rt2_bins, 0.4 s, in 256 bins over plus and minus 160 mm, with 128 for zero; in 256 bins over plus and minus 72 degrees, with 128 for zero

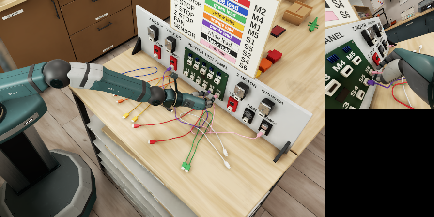R 579 707 92, -1 92 -39, 100 0 -3, 8, tips 15 31 124, 16 64 126, 7 44 74. Base. Camera 1023 34 1009, -45 42 -78, 69 73 -1

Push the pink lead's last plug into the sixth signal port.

0 112 124 118 128 125 130 235 128 128 128 128 128 128 128 128 128 128 128 128
